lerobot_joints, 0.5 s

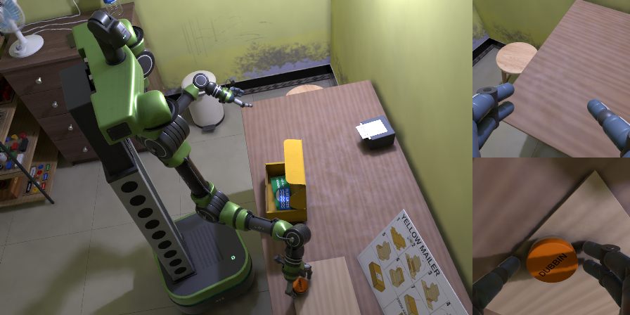R joints 50 8 91 -41 -94 -84, 317 -625 787, 9 -14 -99, 85 53 0, 72, tips 0 -45 145, 12 44 146, -12 44 146. L joints 25 -18 124 55 -80 54, 492 268 902, 75 5 -66, 7 -100 1, 84, tips 0 51 146, 12 -50 147, -12 -50 147. Torso joints 618. Base. Camera 87 -1226 2339, 12 63 -77, 91 -37 -16
{"right_j1.pos": 50.5, "right_j2.pos": 7.8, "right_j3.pos": 90.9, "right_j4.pos": -40.9, "right_j5.pos": -93.8, "right_j6.pos": -83.7, "right_grip.pos": 57, "right_thumb_x.pos": 0.0, "right_thumb_y.pos": -44.9, "right_thumb_z.pos": 145.2, "right_index_x.pos": 11.5, "right_index_y.pos": 43.9, "right_index_z.pos": 146.4, "right_middle_x.pos": -11.5, "right_middle_y.pos": 43.7, "right_middle_z.pos": 146.4, "left_j1.pos": 24.5, "left_j2.pos": -17.8, "left_j3.pos": 123.6, "left_j4.pos": 55.4, "left_j5.pos": -80.2, "left_j6.pos": 54.4, "left_grip.pos": 67, "left_thumb_x.pos": 0.0, "left_thumb_y.pos": 50.7, "left_thumb_z.pos": 145.8, "left_index_x.pos": 11.5, "left_index_y.pos": -50.0, "left_index_z.pos": 146.8, "left_middle_x.pos": -11.5, "left_middle_y.pos": -50.4, "left_middle_z.pos": 146.8, "t1.pos": 617.8, "forward.pos": 0.0, "left.pos": 0.0, "turn_left.pos": 0.0}

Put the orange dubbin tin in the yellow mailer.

{"right_j1.pos": 50.4, "right_j2.pos": 7.8, "right_j3.pos": 90.9, "right_j4.pos": -40.9, "right_j5.pos": -93.8, "right_j6.pos": -83.6, "right_grip.pos": 42, "right_thumb_x.pos": 0.0, "right_thumb_y.pos": -34.9, "right_thumb_z.pos": 145.2, "right_index_x.pos": 11.5, "right_index_y.pos": 34.7, "right_index_z.pos": 146.4, "right_middle_x.pos": -11.5, "right_middle_y.pos": 34.2, "right_middle_z.pos": 146.4, "left_j1.pos": 24.5, "left_j2.pos": -17.8, "left_j3.pos": 123.6, "left_j4.pos": 55.4, "left_j5.pos": -80.2, "left_j6.pos": 54.4, "left_grip.pos": 67, "left_thumb_x.pos": 0.0, "left_thumb_y.pos": 50.6, "left_thumb_z.pos": 145.7, "left_index_x.pos": 11.5, "left_index_y.pos": -49.7, "left_index_z.pos": 146.7, "left_middle_x.pos": -11.5, "left_middle_y.pos": -50.3, "left_middle_z.pos": 146.9, "t1.pos": 617.8, "forward.pos": 0.1, "left.pos": 0.0, "turn_left.pos": 0.0}
